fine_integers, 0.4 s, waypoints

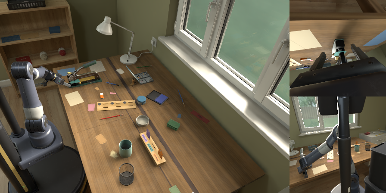R 384 299 809, 67 4 -74, -11 99 -4, 85. Base. Camera -30 -1145 1929, 49 57 -66, 79 -62 5
38396,29918,80885,-1506,24043,15,8468,0,0,0

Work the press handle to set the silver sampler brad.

37115,27595,80800,-6385,24130,1752,8468,2,13,4
